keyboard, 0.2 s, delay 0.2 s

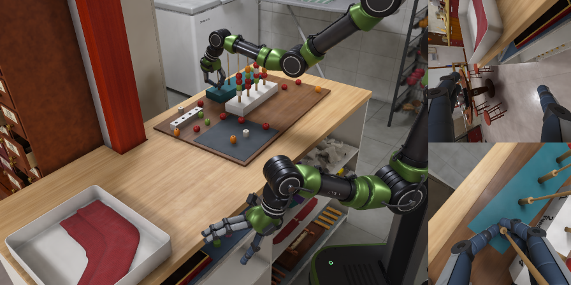R -33 781 1632, 20 95 24, 98 -21 4, 0, tips 0 -9 146, 12 8 147, -12 8 146. L -13 758 659, -78 60 -20, 58 80 15, 126, tips 0 75 145, 12 -74 147, -12 -74 147. Base. Camera 861, -3 56 83, 100 6 0

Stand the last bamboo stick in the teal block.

R> z18 thumb 0 -17 2 index 0 17 1 middle 0 15 1
